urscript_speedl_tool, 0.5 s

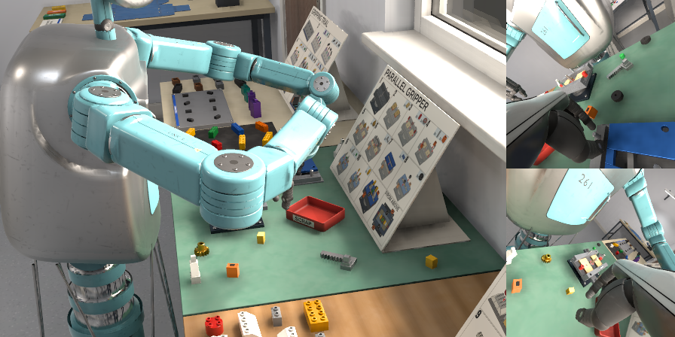R 14 639 1216, 0 100 0, -48 0 88, 11, tips 15 28 125, 15 66 125, 6 44 74. L 52 741 1548, -4 100 -5, 66 7 75, 11, tips 15 -28 124, 15 -65 125, 7 -44 75. Base. Camera 773, -3 42 91, 100 6 0

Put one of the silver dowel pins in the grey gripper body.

speedl(in_tool([0.000, 0.000, 0.000, 0.00, 0.00, 0.00]), a=5) # right
rq_move(223) # right
set_thumb([0.000, 0.000, 0.000]) # right
set_index([0.000, 0.000, 0.000]) # right
set_middle([0.000, 0.000, 0.000]) # right
speedl(in_tool([0.000, 0.000, 0.001, 0.00, 0.00, 0.00]), a=5) # left
rq_move(248) # left
set_thumb([0.001, -0.011, 0.000]) # left
set_index([0.000, 0.012, -0.001]) # left
set_middle([0.000, 0.000, 0.000]) # left
set_base([0.000, 0.000, 0.000])
